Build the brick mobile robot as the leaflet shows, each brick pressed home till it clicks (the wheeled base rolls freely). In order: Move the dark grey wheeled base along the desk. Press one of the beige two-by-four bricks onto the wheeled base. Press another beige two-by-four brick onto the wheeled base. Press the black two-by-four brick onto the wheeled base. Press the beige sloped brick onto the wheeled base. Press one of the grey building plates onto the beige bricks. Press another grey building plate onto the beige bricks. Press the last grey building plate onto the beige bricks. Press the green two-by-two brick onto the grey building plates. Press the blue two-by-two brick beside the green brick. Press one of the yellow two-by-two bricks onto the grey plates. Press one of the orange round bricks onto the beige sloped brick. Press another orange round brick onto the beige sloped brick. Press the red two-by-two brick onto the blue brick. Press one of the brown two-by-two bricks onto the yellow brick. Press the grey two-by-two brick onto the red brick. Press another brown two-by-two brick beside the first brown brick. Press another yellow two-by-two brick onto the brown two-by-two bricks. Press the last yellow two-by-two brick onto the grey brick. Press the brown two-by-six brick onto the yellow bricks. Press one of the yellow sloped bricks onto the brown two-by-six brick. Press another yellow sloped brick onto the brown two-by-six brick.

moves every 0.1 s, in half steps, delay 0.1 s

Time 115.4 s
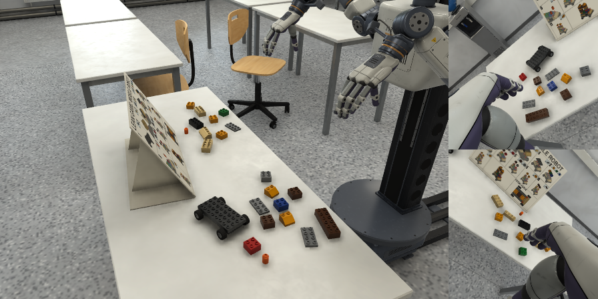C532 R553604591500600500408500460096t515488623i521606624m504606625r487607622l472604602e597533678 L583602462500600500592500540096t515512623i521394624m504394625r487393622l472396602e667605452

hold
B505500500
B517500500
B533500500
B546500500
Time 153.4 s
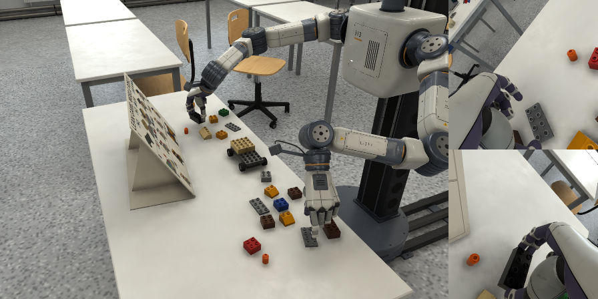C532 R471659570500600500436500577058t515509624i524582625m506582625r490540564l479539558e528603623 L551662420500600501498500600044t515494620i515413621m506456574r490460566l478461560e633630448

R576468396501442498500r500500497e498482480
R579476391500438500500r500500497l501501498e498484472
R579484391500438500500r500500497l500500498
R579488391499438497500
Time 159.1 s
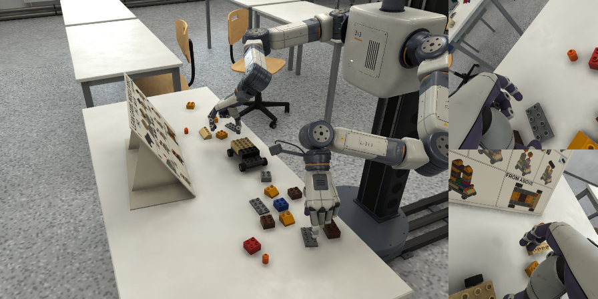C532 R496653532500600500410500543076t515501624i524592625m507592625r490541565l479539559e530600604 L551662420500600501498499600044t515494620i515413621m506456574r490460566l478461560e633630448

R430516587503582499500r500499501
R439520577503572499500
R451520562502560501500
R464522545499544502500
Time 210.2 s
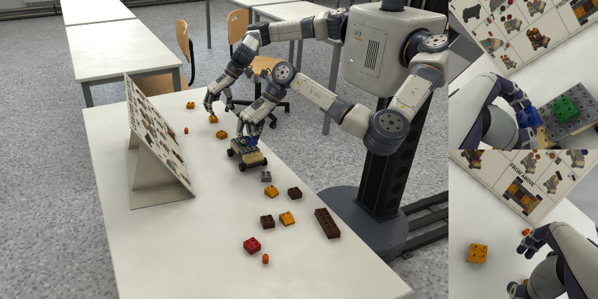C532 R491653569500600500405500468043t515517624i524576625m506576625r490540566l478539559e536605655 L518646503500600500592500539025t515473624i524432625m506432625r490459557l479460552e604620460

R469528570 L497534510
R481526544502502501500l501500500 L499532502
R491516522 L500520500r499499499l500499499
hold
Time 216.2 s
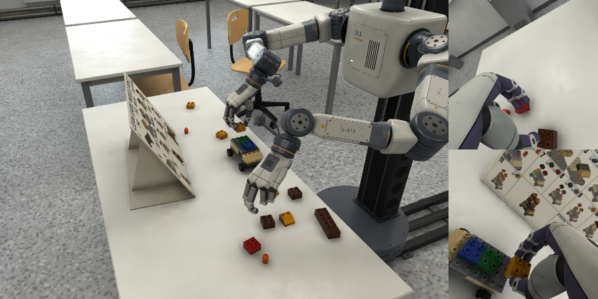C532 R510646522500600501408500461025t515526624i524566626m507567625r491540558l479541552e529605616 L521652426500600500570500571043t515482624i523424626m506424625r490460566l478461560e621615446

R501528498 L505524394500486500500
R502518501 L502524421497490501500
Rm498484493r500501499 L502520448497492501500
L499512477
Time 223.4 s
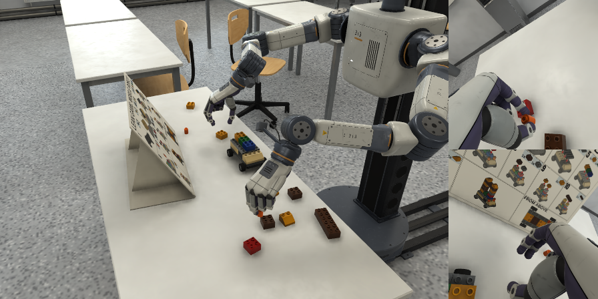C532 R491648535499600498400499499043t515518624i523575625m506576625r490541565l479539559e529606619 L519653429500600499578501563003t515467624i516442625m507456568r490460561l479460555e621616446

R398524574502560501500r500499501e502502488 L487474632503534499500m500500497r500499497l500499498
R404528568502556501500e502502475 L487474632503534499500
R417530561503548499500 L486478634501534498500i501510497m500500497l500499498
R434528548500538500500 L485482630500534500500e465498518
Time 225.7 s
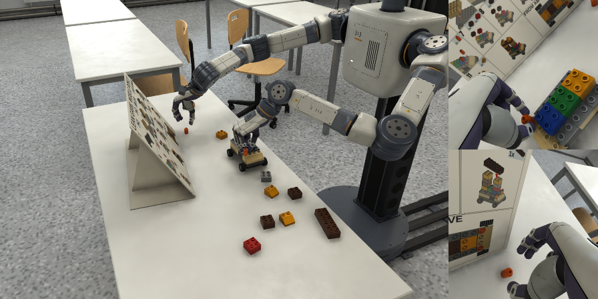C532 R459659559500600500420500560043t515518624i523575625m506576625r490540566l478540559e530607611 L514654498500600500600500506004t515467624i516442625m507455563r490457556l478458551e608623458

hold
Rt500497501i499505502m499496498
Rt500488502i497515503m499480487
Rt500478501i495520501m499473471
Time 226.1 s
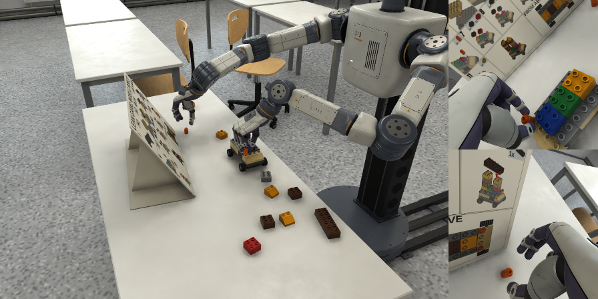C532 R459659559500600500420500560045t515516625i523579626m506573623r490540566l478540559e530607611 L514654498500600500600500506004t515467624i516442625m507455563r490457556l478458551e608623458

Rt500476498i494523497m500475457
Rt501482497i495515496m501489467
Rm501496481
Rt500496499m500499493
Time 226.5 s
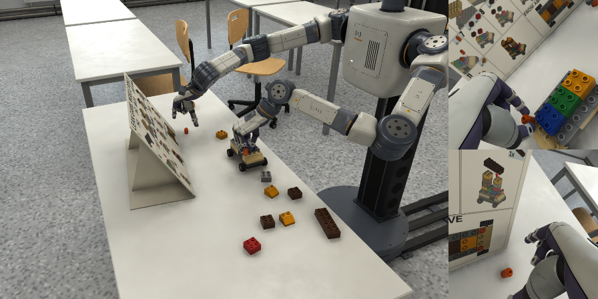C532 R459659559500600500420500560070t515489624i516604624m506544579r490540566l478540559e530607611 L514654498500600500600500506004t515467624i516442625m507455563r490457556l478458551e608623458

Rm500499497
hold
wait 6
Rt500512502i500489502 L501500503499500502500
R500498500 L504500508501500504500
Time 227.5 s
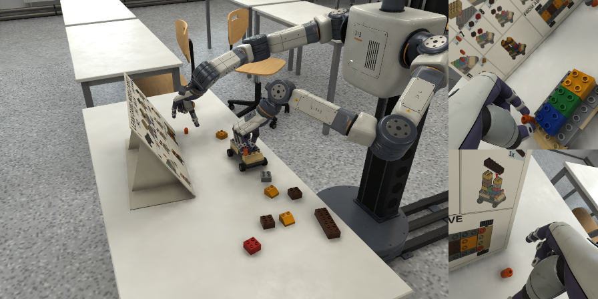C532 R459659559500600500420500560071t515488623i516605624m506543574r490540566l478540559e530607611 L514654498500600500600500506004t515467624i516442625m507455563r490457556l478458551e608623458

Rt500507501i500491501
R500496500t500503500i500496500
Rt500502500 L498502499
R500498500 L498504499
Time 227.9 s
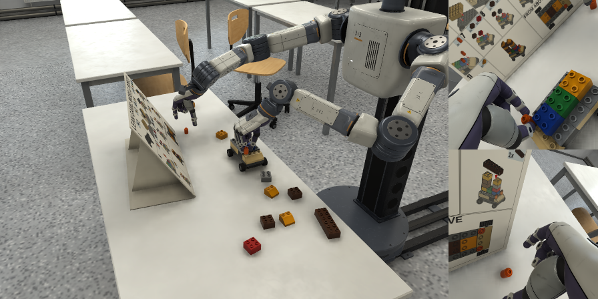C532 R459658559500600500420500560054t515499625i516593625m506543574r490540566l478540559e530607611 L514654499498600500600502506004t515467624i516442625m507455563r490457556l478458551e609624458

Rt500502500i500496500 L498506499
R500500500i499500500 L498506499t502489497
Rt500503500i500496500m500500499
Rt500500499i500502500m500501500 L500502500
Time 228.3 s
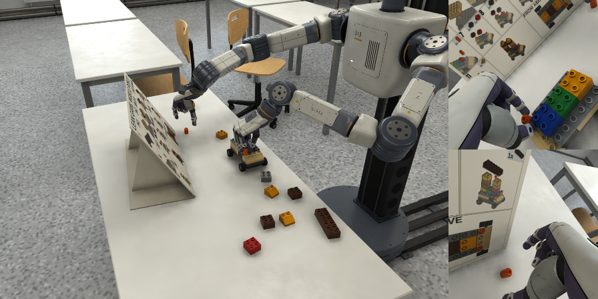C532 R459658559500600500420500560051t515501625i515591625m506543574r490540566l478540559e530607611 L514655499498600501600502506004t515467624i516442625m507455563r490457556l478458551e609624458

Rm501500500
Rm500500501
R500502500t500506500i500494500
R500512500t500514500i500488500 L498500499
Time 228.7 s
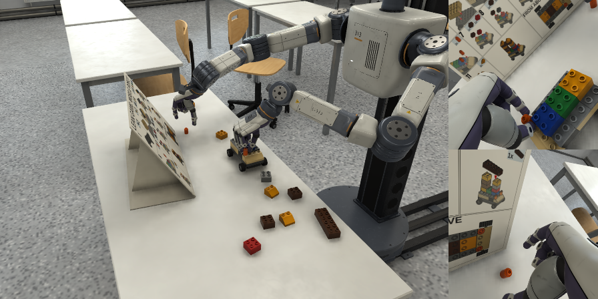C532 R459658559500600500420500560051t515502624i515592625m506544575r490540566l478540559e530607611 L514655499498600500600502506004t515467624i516442625m507455563r490457556l478458551e609624458

R500522500t500514500i500488500 L499498497
R501534498t500512500i500488500 L498500499
R500538500t500510500i500488500 L498502499
R500534500t500509500i500490500 L498506499
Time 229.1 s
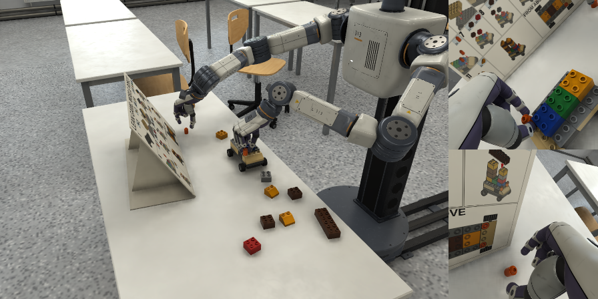C532 R459663559500600500420500560027t515517624i515576626m506544575r490540566l478540559e530609611 L514655499498600500600502506004t515467624i516442625m507455563r490457556l478458551e609624458

R500526500t500507500 L500512500
Rt500502500 L500514500
R498504499t500498500 L500514500
Rt500503500i500494499m500500499r500500499l501500499 L501514498
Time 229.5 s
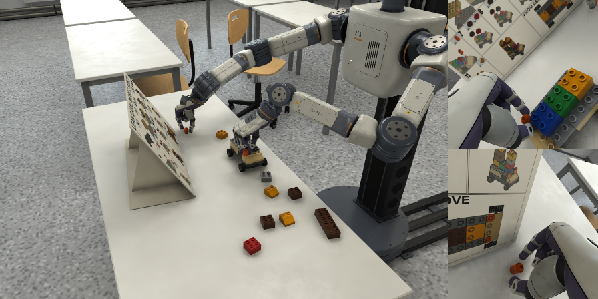C532 R459668559500600500420500560016t515525624i516569626m506544575r490540566l478540559e531612610 L513656499498600500600502506004t516467624i516442625m507455563r490457556l478458551e609624458

Rt500502500i500499500r499500500l501499500 L501516498e503498497
Rt500504499i500496499
Rt499500500i499502500r500500501
R499502497501500498500
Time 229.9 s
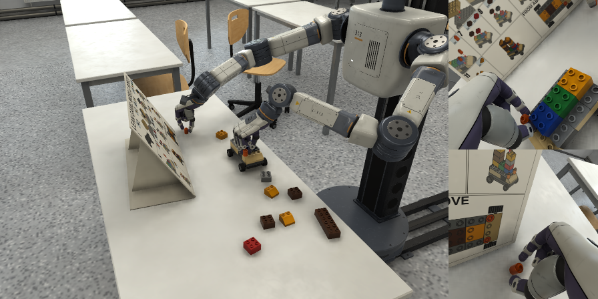C532 R459668559500600500420500560012t515527624i516565625m506543574r490540566l479539559e531612610 L514656499498600500600502506003t516467624i516442625m507455563r490457556l478458551e609624458

Rt500499501
hold
hold
hold
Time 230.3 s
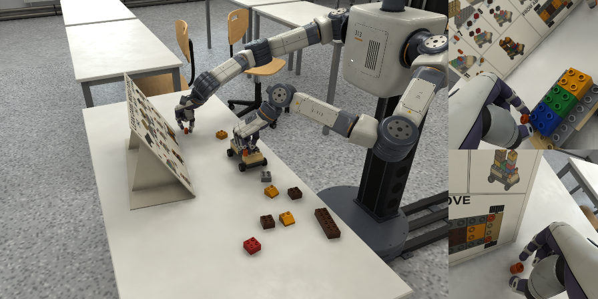C532 R459668559500600500420500560014t515526625i515567625m506544574r490540566l479539560e531612609 L514656499498600501600502506003t516467624i516442625m507455563r490457556l478458551e609624458

hold
R497502501
R497504501
hold
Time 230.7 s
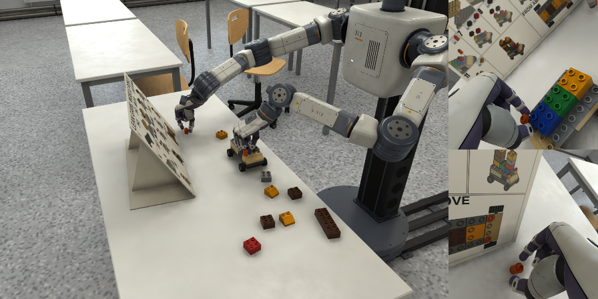C532 R459668560500600500420500560014t515526625i515567625m506544574r490540566l479539560e531612609 L514656499498600501600502506003t516467624i516442625m507455563r490457556l478458551e609624458

hold
hold
Rt500507499i500496500 L498506499
L500502500500500500500t500492498i501507498
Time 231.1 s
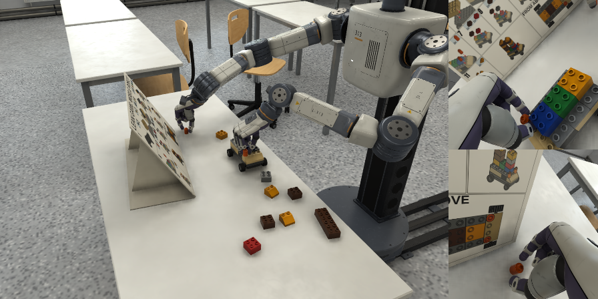C532 R459668560500600500420500560014t515526625i515567625m506544574r490540566l479539560e531612609 L514656499498600501600502506003t516467624i516442625m507455563r490457556l478458551e609624458

R498504499t500506500i500496500 L500500500t500497499i500502499
Rt500503500i500496500m500500501 Lt500501500i500499500
Rt500503500i501496500 L500500500t500503500i500497500
R500496500t500504500i501495500 L500496500t500505500i499495500
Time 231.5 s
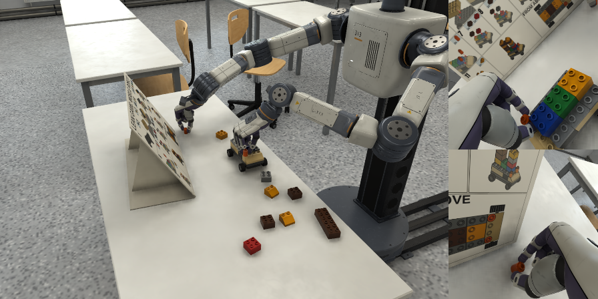C532 R459668559500600500420500560005t515533624i515562625m506543574r490540566l479539560e531612609 L514656499498600501600502506006t515469624i516441625m507455563r490457556l478458551e609624458

R500482500t500501500i500498500 L500482500t500506500i499492500m500501505r500502504l501502503
R501468498t500505498i500495498m500500498r500500499l500501499 L499468497t500502500i499495500m500501504l500501503
R515460486500490500500t501509497i501490497m500500497r500500497l500500497e493480515 L499464485500496500500m500501507r500502507l501502505
R535462471500478500500t501511496i502490496m500500497l501500497e492482525 L501470465500494500500r500500504l500501503
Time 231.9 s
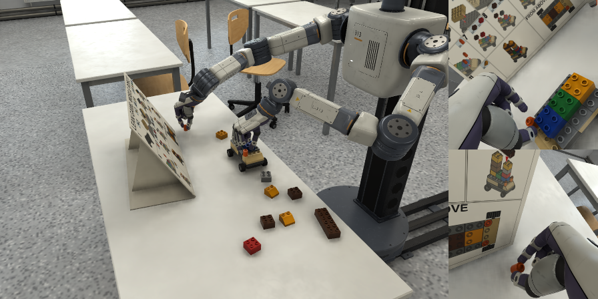C532 R459664559500600500420500560003t515534624i515561625m506544574r490540566l479539559e531611610 L513652498498600500600502506013t515473624i515434625m507456567r490459559l478459554e609622457

R561458448500464500500t501512497i502489497m500500497r500500497l501500497 L503480427500488500500m499499504r500500502
R582456430500452500500m500500497r500500497l501501497 L502492396501482498500m499499503r500500502l500500502
R596456418500442500500m500500497r500500497 L503500375501478498500m500500502
R604460414500438500500m500500497r500500497l500500498e497488510 L503506367500476500500m500500502r500500502
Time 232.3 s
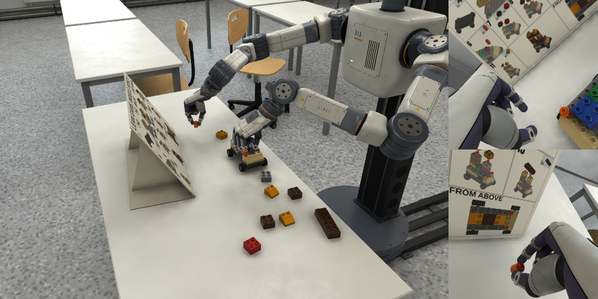C532 R473655547500600500406500535002t515535624i516560626m506544570r490540562l479540555e530608615 L514648482498600500599502517013t515473624i515434625m506456572r490459563l478461557e612619453

R604464412501436498500m500500497r500500497l500500498e497486495 L504510365498476499500m500500502r500500502l501500501
R604468412501436498500e499488485 L503512367498476499500m500500502l501500501
R605472410499436497500i501489496m500500497r500501498l500501498e500492479 L503512368500476500500
R605474408499436497500e502490469 L504516365500476500500l500500501
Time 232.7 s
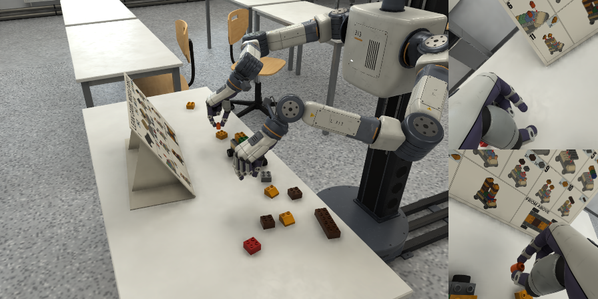C532 R495647528499600500401500489002t515535624i516560626m506544567r490540558l479540553e529605615 L514650453499600500594501533013t515473624i515434625m506456574r490459565l479461559e618617449

R605482410501436498500t502511496m500500497l500501499 L503518367501478498500
R601490415500438500500m500501498r499501499l500501499 L502520370498478499500
R589502426498446499500 L500522382498478499500
R572514441498456499500 L501524399498482499500
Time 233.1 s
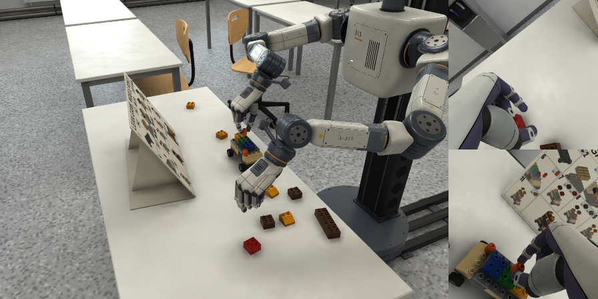C532 R516644510499600501416500446003t515535624i516560625m506545563r490541557l478541551e530604607 L514654425500600500587500548013t515473624i515434625m506456574r490459566l478461560e618615448

R546530462498472499500r500502499 L501524427500486500500
R523542480498486499500e505514491 L500522454
R506540494e504516501 L498514480497496501500
R501532498e504516501
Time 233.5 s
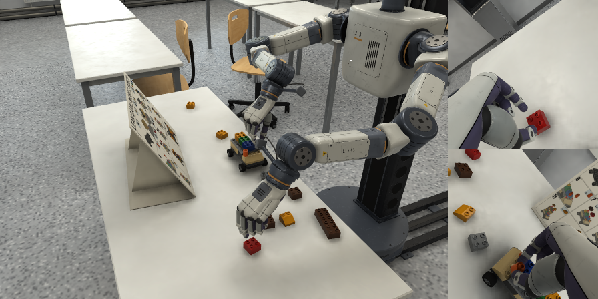C532 R525651503500600500427500432003t516535624i516560625m506545563r490543556l478541551e531607602 L515659411500600501583499555013t515473624i515434625m506456574r490459566l478461560e614614450

R500518500
R500508500
hold
hold
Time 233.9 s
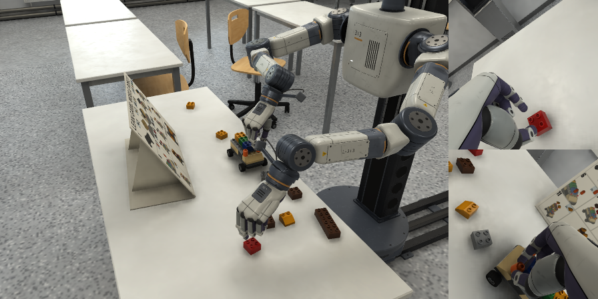C532 R525654502500600500427500432003t516535624i516560625m506545563r490543556l478541551e532610602 L514659411500600500583500556013t515473624i515434625m506456574r490459566l478461560e613614450

L500500500
hold
R500498500
R501498503
hold
R500500500
